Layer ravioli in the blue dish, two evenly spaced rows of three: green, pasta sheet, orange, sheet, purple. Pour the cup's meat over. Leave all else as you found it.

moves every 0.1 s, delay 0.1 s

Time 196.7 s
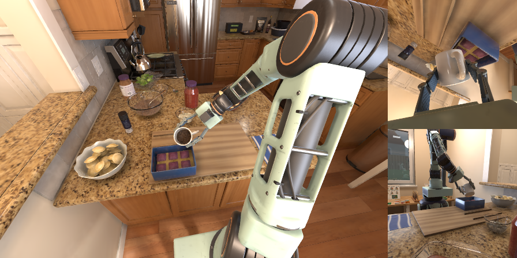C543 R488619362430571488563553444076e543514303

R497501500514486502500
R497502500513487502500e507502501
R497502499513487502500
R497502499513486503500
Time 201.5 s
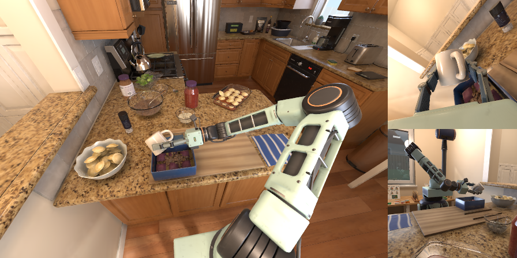C543 R462619352402512483492555583076e581553322

hold
hold
hold
hold
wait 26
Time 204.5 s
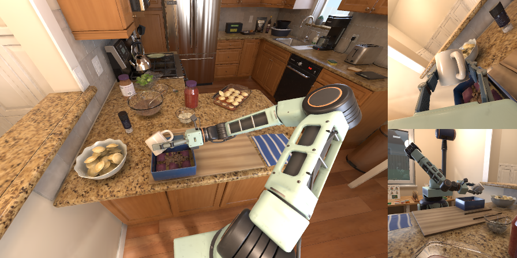C543 R462619352402512483492555583076e582553322

hold
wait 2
R506499504496502496500
R514499509491505492500
R521499513488507489500
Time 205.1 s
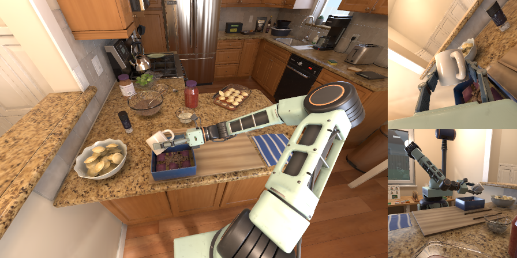C543 R464619353402515485497559581076e581551321

R525499516485508488500
R526498518483508486500
R526499517483508486500
R525499516483508486500
